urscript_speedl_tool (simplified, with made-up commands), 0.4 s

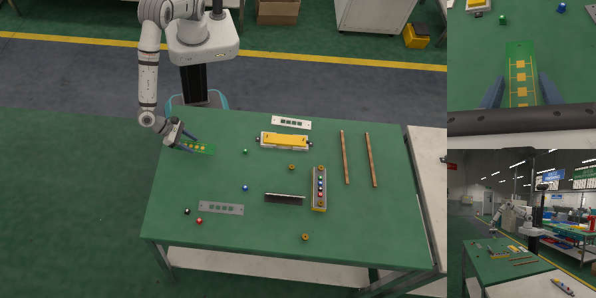R -121 1142 773, 76 64 -15, -19 0 -98, 53. Base. Camera 1206, 0 83 55, 100 0 0

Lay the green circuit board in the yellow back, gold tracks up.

speedl(in_tool([0.170, -0.068, 0.112, 0.03, -0.01, -0.03]), a=5)
rq_move(156)
set_base([0.000, 0.000, 0.000])
